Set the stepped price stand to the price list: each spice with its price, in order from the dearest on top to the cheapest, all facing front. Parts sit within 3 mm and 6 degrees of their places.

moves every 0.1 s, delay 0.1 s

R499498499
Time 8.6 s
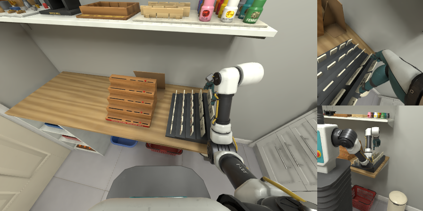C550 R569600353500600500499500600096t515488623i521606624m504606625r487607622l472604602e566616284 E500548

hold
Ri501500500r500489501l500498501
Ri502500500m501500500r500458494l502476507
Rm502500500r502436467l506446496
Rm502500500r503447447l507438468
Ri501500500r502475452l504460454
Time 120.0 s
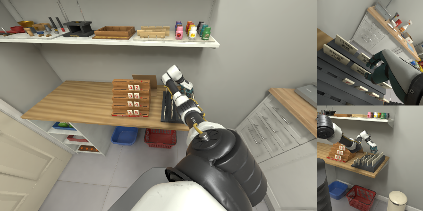C546 R557636413505600500600495492018t515531624i524563625m506564626r490540566l478539559e538597335 E455546

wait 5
R499498498
hold
hold
hold
R500505497
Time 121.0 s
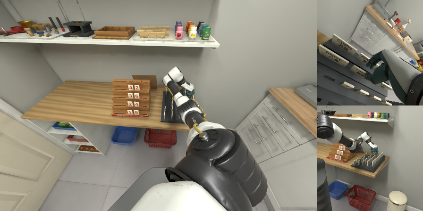C546 R558638413505600500599495491018t515531624i524563625m506564626r490540566l478539559e538597334 E455546

R500512497t500504501i500495500m500494500
R500518497
R500518498t500505500i500494500m500494500
R500514498t500506500i500494500m500494500
R500508499t500506500i500494500m500494500
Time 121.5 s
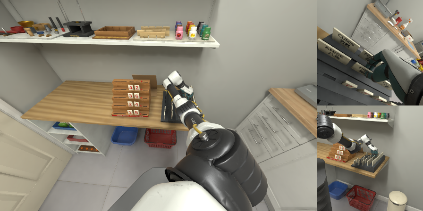C546 R558645413505600499599495491008t515535625i524558626m506558626r490540566l478539559e536599334 E455546

Rt500505500i500494500m500494500
R499500498t500504498i500498499m500498498
Rt501509496i499497498m500497497r500500499l501500499
R500499497t502513495i499496498m499496497r500500497l501501497
R500494498i498495498
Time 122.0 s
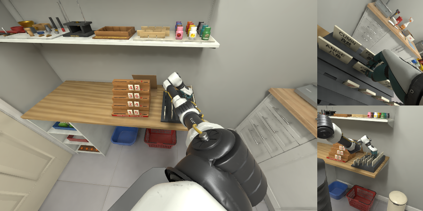C546 R558647413505600500599495491003t515537624i524555626m507555625r490540565l479539559e535599334 E455546

R500488498m499494498r500500497
R497479498m500494497r500500497l500500498
R493472497500498500500l500500498
R483467497500492500500r500500497l500500498
R472466497500486500500r500500497l500501498
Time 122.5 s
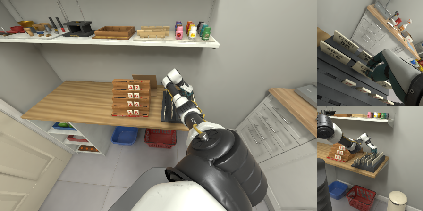C546 R556639413505600500600495493002t515538624i523555626m506554625r490540561l479540555e537599334 E455546

R460468496500481500500
R452471494500479499500m499495498r500501498l500501498
R447475493500478499500
R445479492500477499500
R444484490500478499500t501511496r499501499l500501499
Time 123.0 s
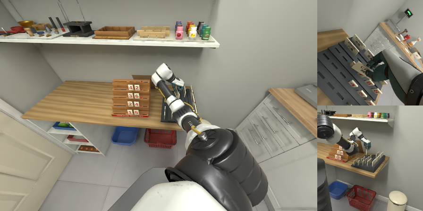C546 R534625411506600501596494527002t515538624i523555626m506554625r490541558l478541552e533603331 E455546

R444487489500478499500
R443490487500479500500
R444493486499480500500r500501499
R443495485499481500500
R443497485500481500500
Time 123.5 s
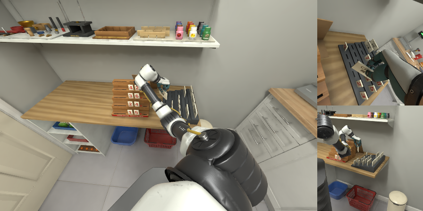C546 R504621405507600503578493562002t515538624i523555626m506554625r490542556l478542551e514609324 E455546

R443498484500482501500
R444499483500483501500
R444500483500483501500
R444501483500484501500
R444502483499484501500
